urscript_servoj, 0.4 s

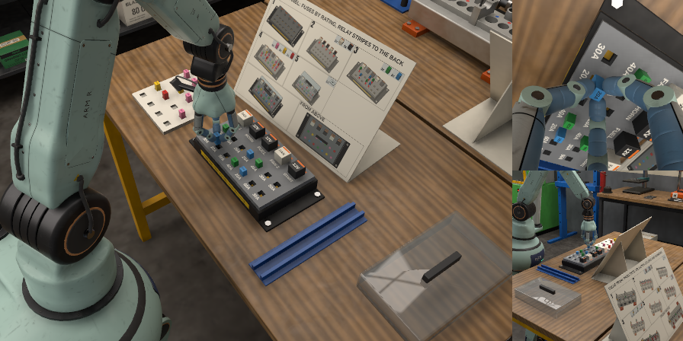R joints -12 15 122 -2 35 25, 377 84 82, 1 1 -100, 98 -21 1, 11, tips 0 -12 146, 13 7 146, -12 7 146. Torso joints 269. Base. Camera -138 -516 861, 48 45 -76, 68 -73 0
servoj([-0.2075, 0.2574, 2.1299, -0.0368, 0.6034, 0.4428])
rq_move(235)
set_thumb([0.000, -0.012, 0.146])
set_index([0.013, 0.007, 0.146])
set_middle([-0.012, 0.007, 0.146])
set_torso([0.269])
set_base([0.000, 0.000, 0.0000])

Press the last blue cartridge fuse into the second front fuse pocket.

servoj([-0.1961, 0.2571, 2.1368, -0.0446, 0.5982, 0.4377])
rq_move(255)
set_thumb([0.000, -0.006, 0.143])
set_index([0.003, 0.002, 0.141])
set_middle([-0.003, 0.002, 0.141])
